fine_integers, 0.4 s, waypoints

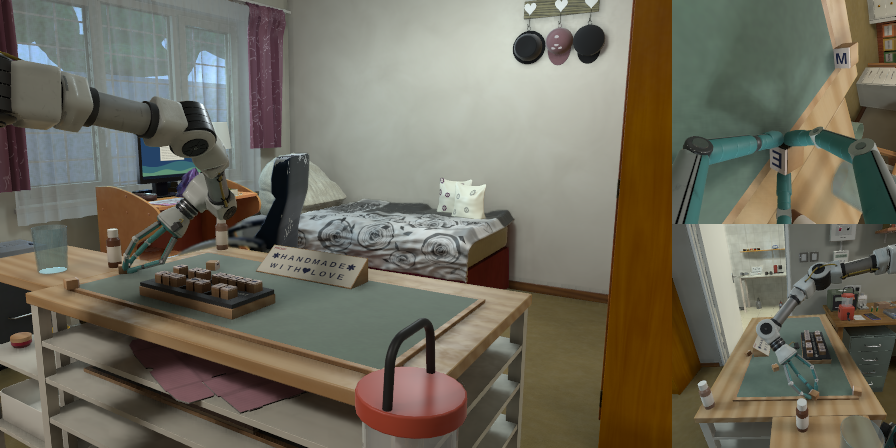R 527 -325 27, -13 72 -69, 39 67 63, 21, tips 0 -7 199, 6 3 200, -32 18 201. Base. Camera -1010 -601 398, 97 -18 -17, -19 -98 0
52748,-32475,2724,-4573,-26192,-10785,2076,0,-706,19941,571,323,19989,-3179,1837,20144,0,0,0

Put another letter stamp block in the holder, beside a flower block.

52752,-32469,2797,-4573,-26190,-10785,1742,0,-606,20014,520,231,19958,-2854,1621,20249,-3,13,2
